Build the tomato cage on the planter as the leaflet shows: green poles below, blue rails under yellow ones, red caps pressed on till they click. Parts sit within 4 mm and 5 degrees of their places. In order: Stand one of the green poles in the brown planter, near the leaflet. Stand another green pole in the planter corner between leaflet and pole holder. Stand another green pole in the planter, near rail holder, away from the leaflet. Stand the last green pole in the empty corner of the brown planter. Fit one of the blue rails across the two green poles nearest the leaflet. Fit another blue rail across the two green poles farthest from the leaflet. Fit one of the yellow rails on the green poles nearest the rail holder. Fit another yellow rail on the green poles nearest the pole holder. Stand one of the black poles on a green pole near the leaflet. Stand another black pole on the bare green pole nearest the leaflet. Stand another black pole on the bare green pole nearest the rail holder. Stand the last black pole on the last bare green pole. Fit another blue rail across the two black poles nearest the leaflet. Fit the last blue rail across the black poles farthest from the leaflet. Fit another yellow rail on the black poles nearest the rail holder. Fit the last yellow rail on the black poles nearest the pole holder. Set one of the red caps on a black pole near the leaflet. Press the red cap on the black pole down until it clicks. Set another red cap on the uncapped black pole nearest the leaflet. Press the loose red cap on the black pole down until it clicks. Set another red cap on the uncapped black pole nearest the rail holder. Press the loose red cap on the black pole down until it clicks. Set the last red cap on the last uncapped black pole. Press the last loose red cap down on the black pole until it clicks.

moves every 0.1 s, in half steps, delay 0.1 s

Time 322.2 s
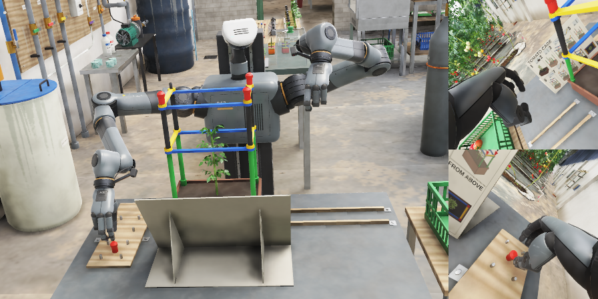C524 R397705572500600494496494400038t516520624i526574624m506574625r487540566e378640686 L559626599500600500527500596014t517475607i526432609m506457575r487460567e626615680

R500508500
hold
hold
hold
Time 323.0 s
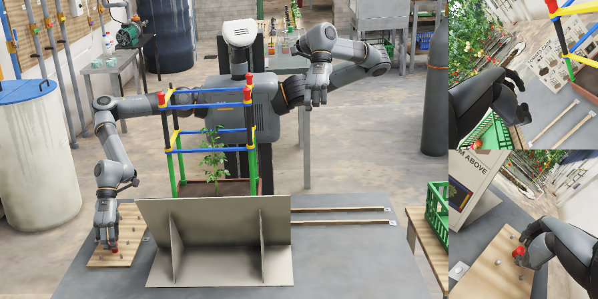C524 R397713572500600494495494400029t516524624i526570624m506569625r487540566e378643685 L559626599500600500527500596014t517475607i526432609m506457575r487460567e626615680

Rt500504500i500496500m500495500
Rt500504500i500496500m500495500
Rt500504500i500496500m500495500
Rt500504500i500496500m500495500
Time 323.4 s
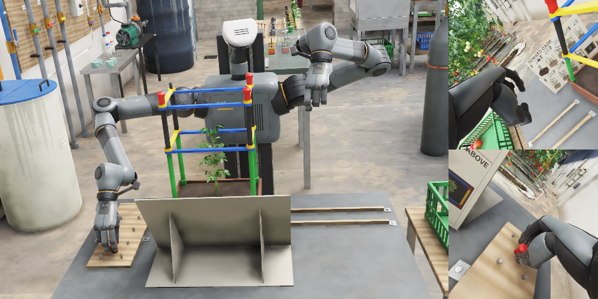C524 R397715572500600494495494400020t517528624i525566624m506564625r487540566e378644685 L559626599500600500527500596014t517475607i526432609m506457575r487460567e626615680

Rt500499500i500496501m500500499
Ri500496500
Rt501508498i500499499m500496498
Rt502518495i500495498m500491497r500500498
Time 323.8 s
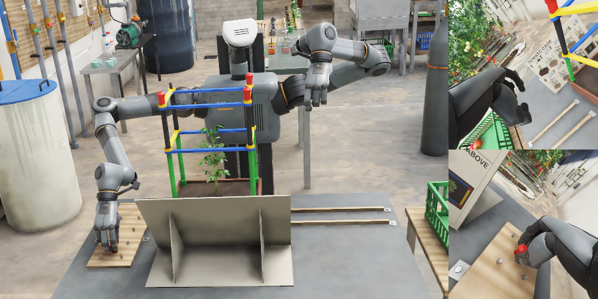C524 R397715572500600494495494400020t516527624i525562625m506564624r487540566e378644685 L559626599500600500527500596014t517475607i526432609m506457575r487460567e626615680

R500494500t502519495r500500497
R500488500t502518495i499493498m500490497
R500482500t501517495i499492497m500489496r500500497
R500482500i499491497r500500497
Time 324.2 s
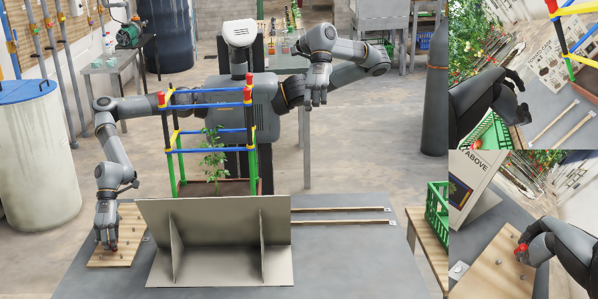C524 R397713572500600494495494400015t517532623i525563625m506563625r487540564e378643685 L559626599500600500527500596014t517475607i526432609m506457575r487460567e626615680

R500488500
Rr500500497
hold
hold
R501480502r500501498
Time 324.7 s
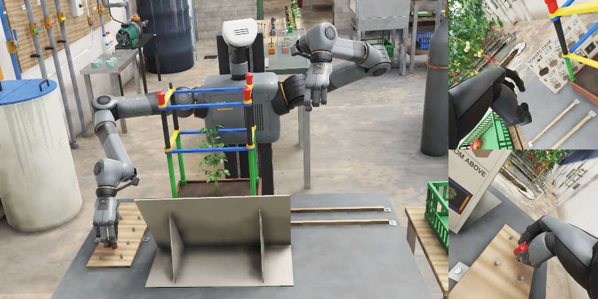C524 R397711572500600494495494400015t517531623i525563624m506563625r487540560e378642685 L559626599500600500527500596014t517475607i526432609m506457575r487460567e626615680

R501458502498498501500
R504436505498496501500
R506420508500496500500i499492498r500501499
R513406513500494500500t501518494i499492497m500488494r500501499
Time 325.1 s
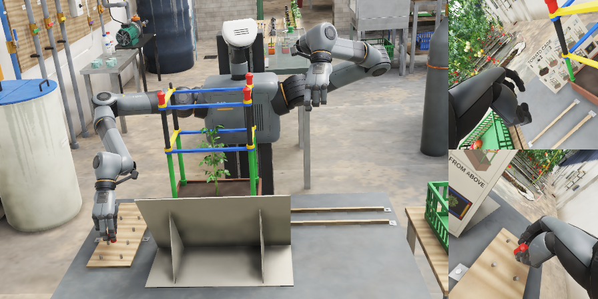C524 R397703572500600493496493400015t517531623i525563624m506563625r487541558e378638687 L559626599500600500527500596014t517475607i526432609m506457575r487460567e626615680

R517400517498494501500t501516495m500488495r500501499
R522398523498494501500r500501499
R527400530t502519494m500488495
R531402534500496500500t502522492i499490497m500486494
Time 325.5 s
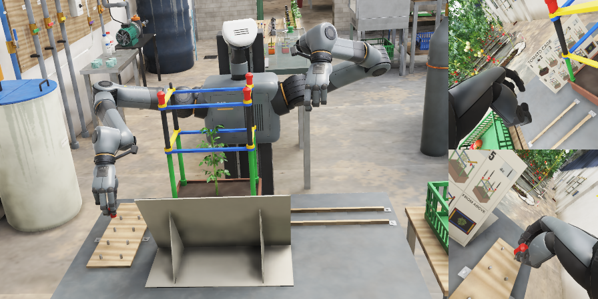C524 R401682576499600492500492400015t517531623i525562624m506562625r486542557e379629692 L559626599500600500527500596014t517475607i526432609m506457575r487460567e626615680

R533404537500494500500t502524491i499489496m500485493
R536408540500494500500
R540410542498494501500
R541412544498494501500
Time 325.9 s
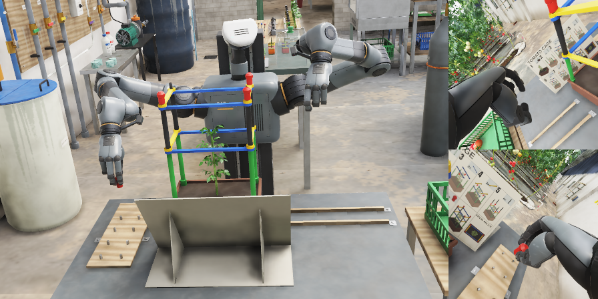C524 R408661584499600491504491401014t517532623i525562624m506562625r486543556e381620700 L559626599500600500527500596014t517475607i526432609m506457575r487460567e626615680

R542412545500494500500
R544414547500494500500
R545414548500494500500
R545414548500494500500
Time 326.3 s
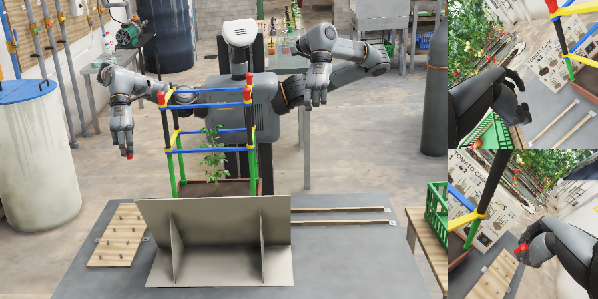C524 R418642594499599489508489401014t517532623i525562624m506562625r486543556e384615707 L559626599500600500527500596014t517475607i526432609m506457575r487460567e626615680

R545414548500494500500
R544416547500496500500
R544414547500496500500
R544414547498494501500
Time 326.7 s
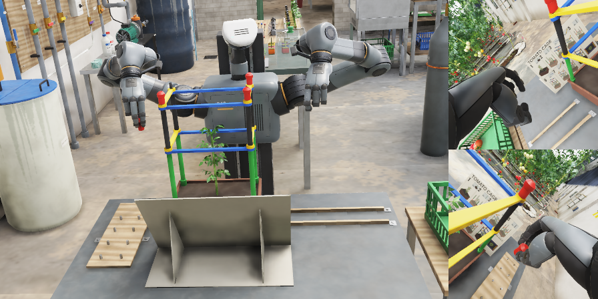C524 R428623605498599488512489401014t517532623i525562624m506562625r486543556e384614708 L559626599500600500527500596014t517475607i526432609m506457575r487460567e626615680

R545412548498494501500e492506447
R545414548500494500500
R547414547500494500500
R547418547500494500500
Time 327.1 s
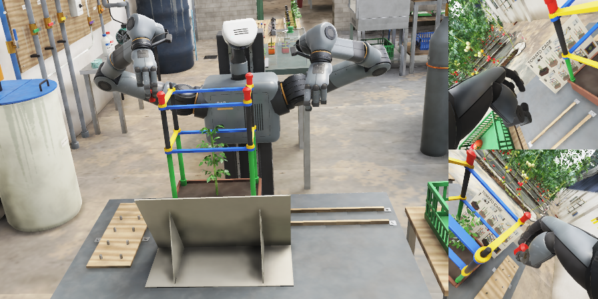C524 R438605616498599487517488402014t517532623i525562624m506562625r486543556e383615697 L559626600500600500527500596014t517475607i526432609m506457575r487460567e626615680

R547424547498496501500
R542444545498496501500e522474448
R539468541e516474484
R522502523t502520493i499491497e501488520
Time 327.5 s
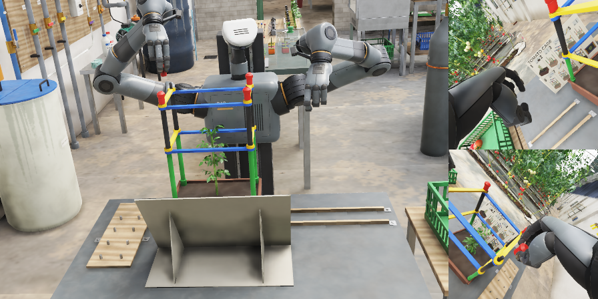C524 R448589627498599486520487403014t517532623i525562624m506562625r486543556e386612682 L559626599500600500526500596014t517475607i526432609m506457575r487460567e626615680

R506528508t501515495i500493498m500487494
R497526500
hold
R502500499
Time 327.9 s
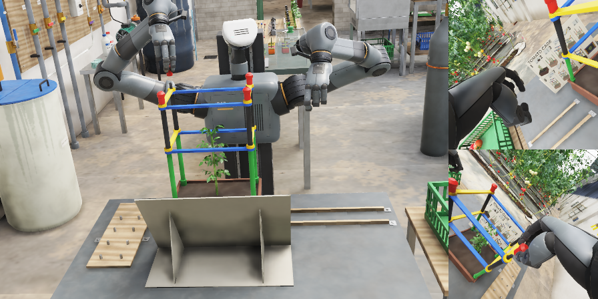C524 R450592630498599486521487403014t517531623i525562624m506562624r486543556e386611686 L559626600500600500527500596014t517475607i526432609m506457575r487460567e626615680

hold
hold
hold
R497508503493498498500
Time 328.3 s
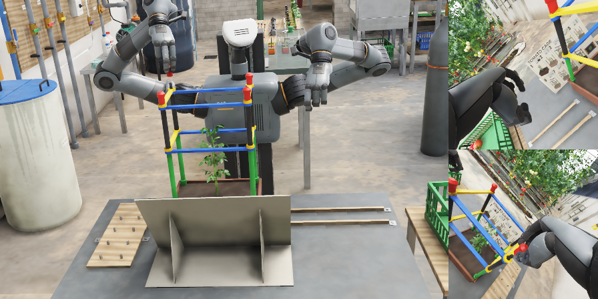C524 R451592630498599486521487403014t517531623i525562624m506562624r486543556e386611686 L559626599500600500527500596014t517475607i526432609m506457575r487460567e626615680

R498516504487496497500
R499520506
R500518503497498500500
R502516499
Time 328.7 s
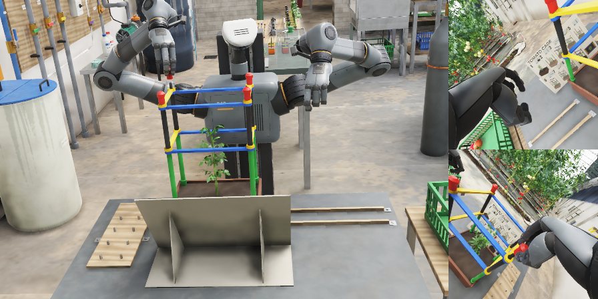C524 R450595630499598481522481404014t517531623i525562624m506562624r486543556e384613694 L559626600500600500527500596014t517475607i526432609m506457575r487460567e626615680

R502516499
R500514500
R498512501
R500510500
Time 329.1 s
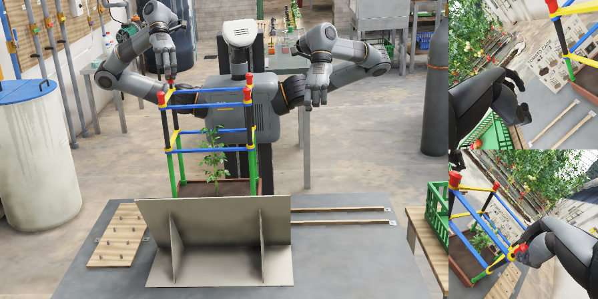C524 R450598630499598480523481405014t517531623i525562624m506562624r486543556e384613699 L559626599500600500527500596014t517475607i526432609m506457575r487460567e626615680

R500508500
hold
hold
hold
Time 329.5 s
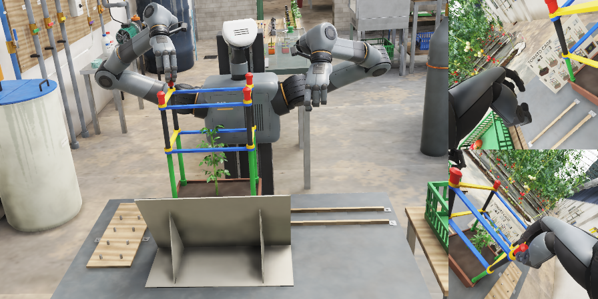C524 R450600630499598480523481405014t517531623i525562624m506562624r486543556e384613701 L559626599500600500527500596014t517475607i526432609m506457575r487460567e626615680

R500508500t500508498i500497499m500494497
R500512500t499500500i500499500m500499500
R500510500t500499500i500501500m500501500
R500502500t500499500i500502500m500502500
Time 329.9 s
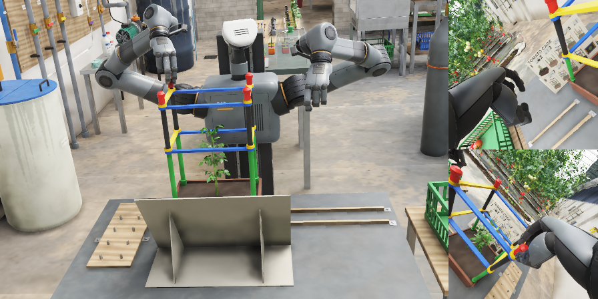C524 R450601630499598480523481405016t516530623i525562624m506562624r486543556e384614703 L559626599500600500527500596014t517475607i526432609m506457575r487460567e626615680

R500498500t500499500i500503500m500502500
R500492500t500498500i500503500m500503500
R500474500t500497500i500503500m500503500
R500460500m500504500r500499502
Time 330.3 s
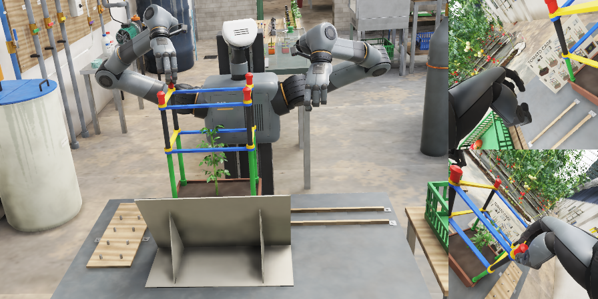C524 R450601630499598480523481405020t516528623i525565624m506565625r486543556e384614702 L559626599500600500527500596014t517475607i526432609m506457575r487460567e626615680

R502470499t501498500i500502500r500499505
Rr500499505
Ri500502501r500499505
Rt500499500r500499505
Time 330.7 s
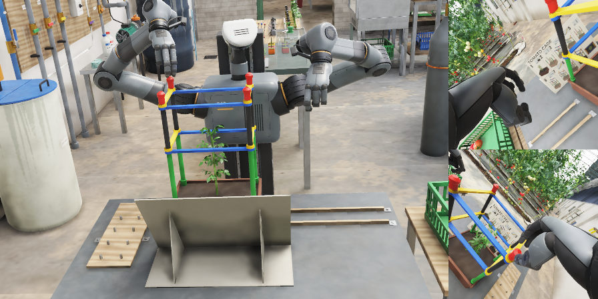C524 R451596630500598480523481405026t517526623i525568624m506569625r487542560e384613694 L559626599500600500527500596014t517475607i526432609m506457575r487460567e626615680

R498500501r500499505
hold
Rt500505500i499494500m500495500
Rt500505500
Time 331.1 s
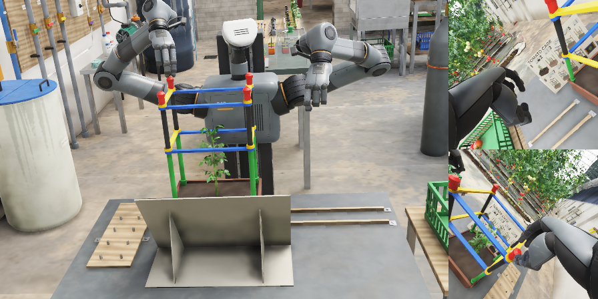C524 R450596630500598480523481405028t517525623i526569625m506569625r487540566e384613695 L559626599500600500527500596014t517475607i526432609m506457575r487460567e626615680

R500500500i499494500m500495500
Rt500504500i499494500m500495500
Ri499494500m500495500
Rt500504500i499493500m500495500
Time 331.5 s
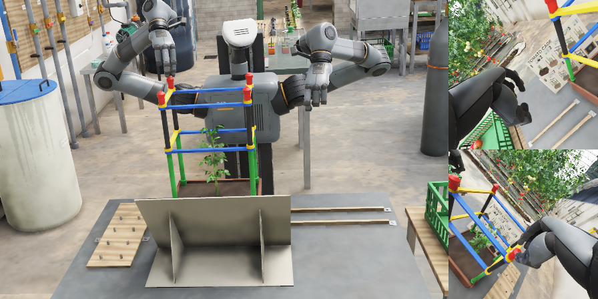C524 R450596630500598480523481405016t517530623i525562625m506563625r487540567e384613695 L559626599500600500527500596014t517475607i526432609m506457575r487460567e626615680

Rt500504500i499493499m500494500
Rt500504500i499493499m500495500
Rt500504500m500494500
Rt500504500m500495500
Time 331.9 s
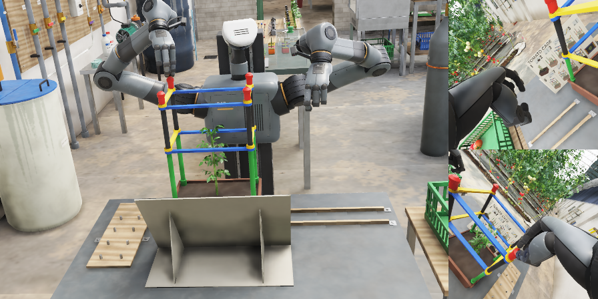C524 R450596630500598480523481405004t517535623i524553625m506556625r487540567e384613695 L559626599500600500527500596014t517475607i526432609m506457575r487460567e626615680

Rt500504500
Rt500505500
Rt500503500i500501500
Rt501509496i500495498m500495497r500500499
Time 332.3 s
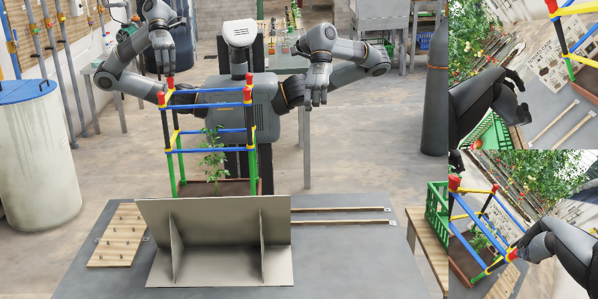C524 R450596630500598480523481405000t517539624i524552624m506551625r487540567e384613695 L559626599500600500527500596014t517475607i526432609m506457575r487460567e626615680

Rt503522490i499488495m500489494r500500497
R500502500t503526488i499485494m500488493
R500504500t502517493i499490496m500493496r500500497
R500506500t501508497i499494498m500498499r500500497
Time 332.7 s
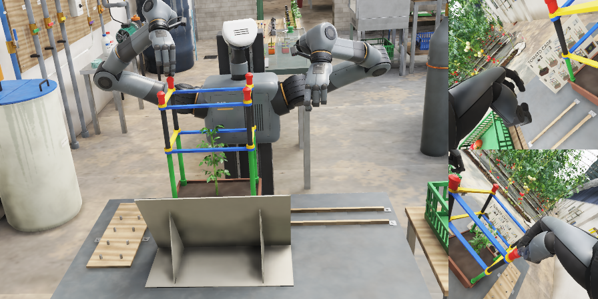C524 R450596630499598480523481405000t517543622i524551624m506548623r487540564e384613695 L559626599500600500527500596014t517475607i526432609m506457575r487460567e626615680

R502510499t500499500i500499500m500502501r500500497
R500516497t501502499i500496499m500499500r500500497
R500524497r500501498
R499530496t501504499m500498500r500501501
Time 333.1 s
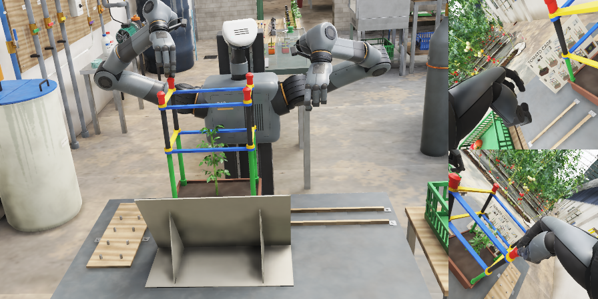C524 R451597630500598479523480405000t517541622i524552625m506548623r487540561e384613697 L559626600500600500527500596014t517475607i526432609m506457575r487460567e626615680

R501532494r500500502
R499532493r500500503
R498534491
hold
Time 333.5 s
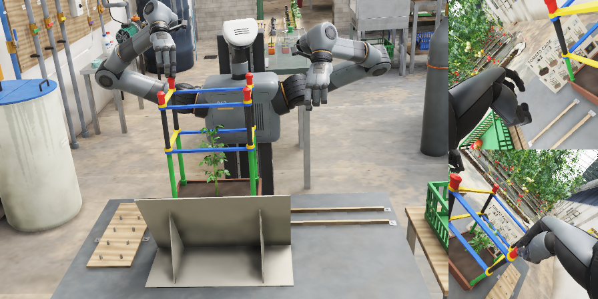C524 R451597630500597478523478405000t517541623i524554626m506546623r487541562e384613700 L559626600500600500527500596014t517475607i526432609m506457575r487460567e626615680

hold
R498534491
hold
R497536490
hold
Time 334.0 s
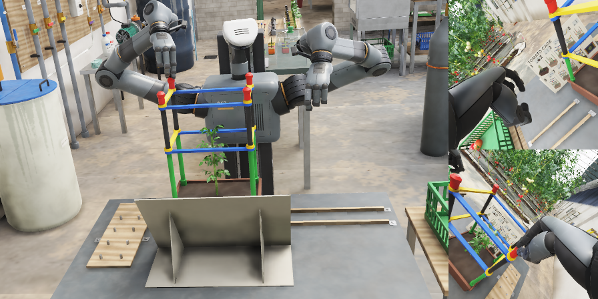C524 R451597630500597477523478405000t518541623i524555626m506546622r487541563e384613700 L559626600500600500527500596014t517475607i526432609m506457575r487460567e626615680

R498534491
hold
hold
hold
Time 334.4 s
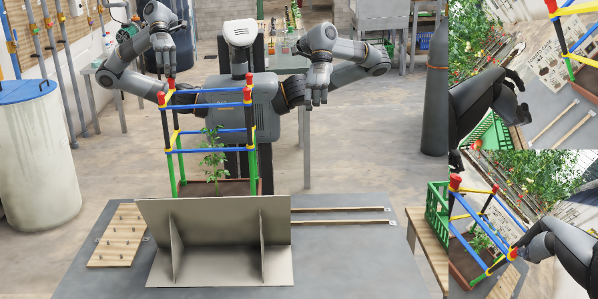C524 R451597630500597477523478405000t518541623i524556626m506545622r487541563e384613701 L559626600500600500527500596014t517475607i526432609m506457575r487460567e626615680

hold
hold
hold
hold
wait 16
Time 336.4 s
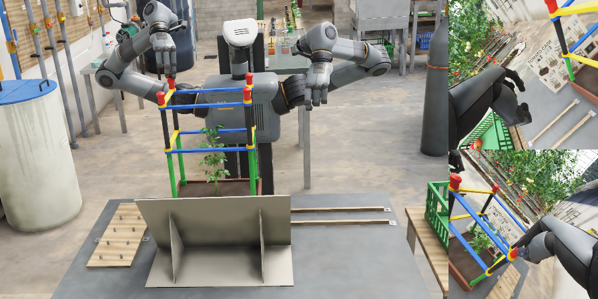C524 R451597630500597477523478405000t518541623i524556626m506545622r487541563e384614701 L559626600500600500527500596014t517475607i526432609m506457575r487460567e626615680

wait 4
R498510491i499491497
R494490489t499500500i500497499m500507503r500499501
R475482479507504502500t499485502i501516502m500519504r500499502
R455484477508506501500t499471501i503528500m500535502r500499503
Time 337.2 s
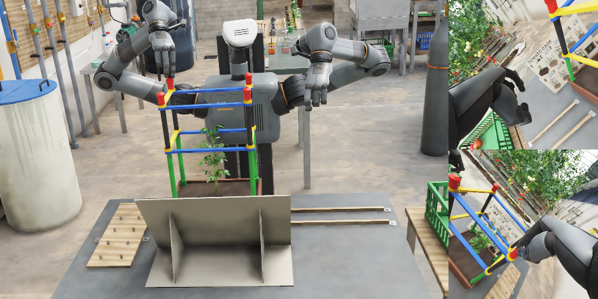C524 R450596629500598480523481404000t518541623i524554626m506548624r487541563e384613696 L559626599500600500527500596014t517475607i526432609m506457575r487460567e626615680

R438508476510508500500t499470500m500528500r500500503
R425536469512508498500t500480499i502516498m500521499
R421552464513508500500i501509498m500510499
R424556464513510500500
